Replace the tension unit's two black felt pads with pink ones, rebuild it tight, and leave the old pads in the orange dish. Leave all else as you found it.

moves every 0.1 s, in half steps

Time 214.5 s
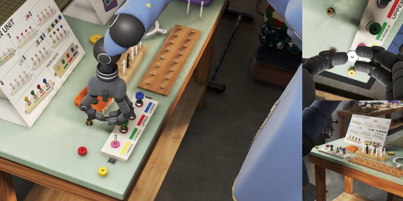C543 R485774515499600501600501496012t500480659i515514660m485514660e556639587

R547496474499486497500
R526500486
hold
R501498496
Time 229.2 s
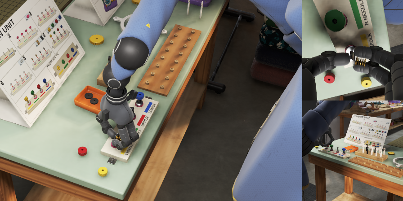C543 R490792512500600500572500431004t500485657i515511659m485511659e544656594

R498508499
R501502498
hold
hold
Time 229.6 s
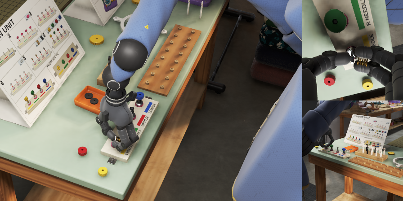C543 R490793512500600500572500431006t500485659i515513660m485513660e544657594

R501496496
hold
R501496496
hold
hold
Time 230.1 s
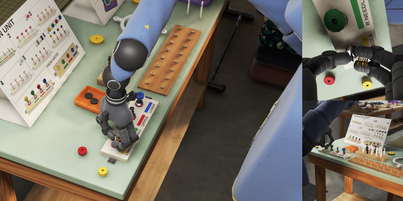C543 R490793512500600500572500431006t500485659i515513660m485513660e544657594

Rt500501499
R501502498
R501506498
R501510498
R501510498
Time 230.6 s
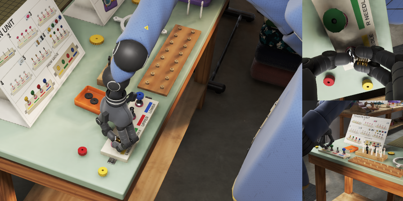C543 R490794512500600500572500431006t500485658i515513660m485513660e543658594

R501508496
hold
hold
Rt500499499i500501500m500501500
Rt500490499i500509500m500509500
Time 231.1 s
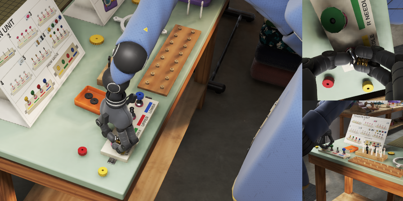C543 R490795512500600500572500431006t500485658i515513660m485513660e543659594

Rt500489500m500509500
hold
Rt500498501
hold
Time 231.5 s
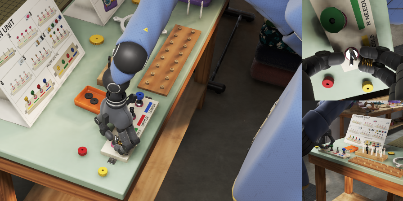C543 R490796512500600500572500431025t500475658i515522660m485522660e543659594

hold
Rt500501500
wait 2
R501496498
R501488498
R501476498
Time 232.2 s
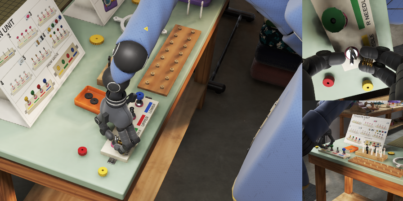C543 R490795512500600500572500431024t500476659i515522660m485522660e543658594

R501470498
R501470498
R501470498
R501470498
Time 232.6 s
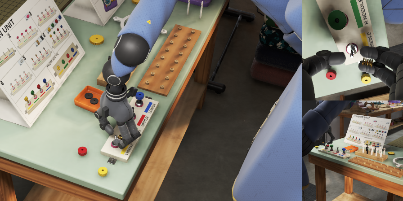C543 R490788512500600500572500431024t500476659i515522660m485522660e546655594

R501472498
R501472498500498500500e511482498
R494470498500484500500
R490470499500470500500
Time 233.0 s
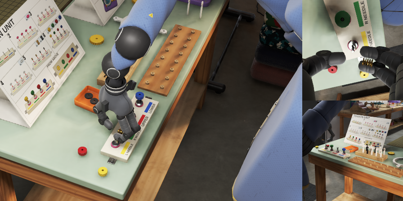C543 R489783512500600500575500434024t500476659i515522660m485522660e548651594

R481476500500464500500
R473482503500462500500
R469488504500462500500
R470492502500462500500e501488475
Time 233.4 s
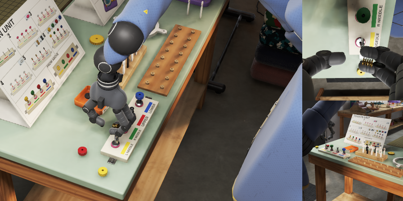C543 R483779513500600500592500461024t500476659i515522660m485522660e550647591

R470494502502462501500
R470494502502462501500
R468496501500462500500
R469498504500464500500
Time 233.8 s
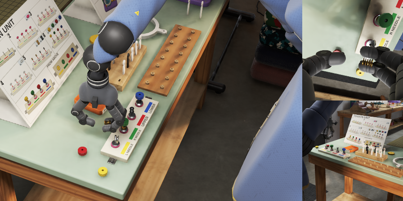C543 R476778514501600500599499488024t500476659i515522660m485522660e549645585

R469498504499464502500
R470498502499462502500
R471498504500462500500
R469498504500464500500
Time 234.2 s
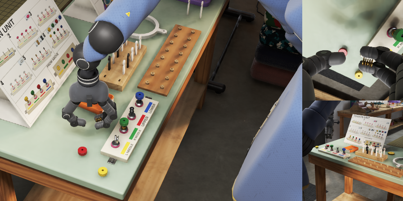C543 R470778515501600500599499515024t500476659i515522660m485522660e548644580

R469498504499464502500e496494471
R470500502499462502500e494494470
R470500502501462503500
R469502504499462502500
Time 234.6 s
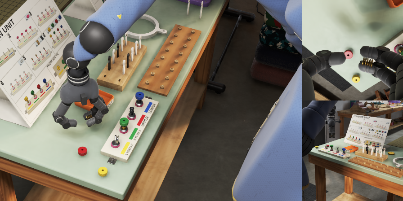C543 R463779516500600500591500542024t500476659i515522660m485522660e547643574

R471504504500462500500
R469504504500462500500
R471506504501464503500
R472510501499464502500e480524497
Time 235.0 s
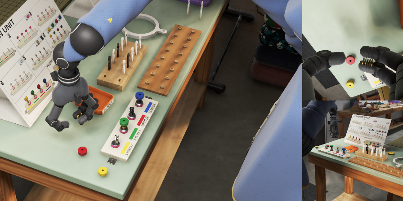C543 R456780517500600500575500566024t500476659i515522660m485522660e546643568

R473514503500462500500e474536508
R475518504500462500500e473540510
R480522503501462503500e476536508
R485522501501464503500e477536511
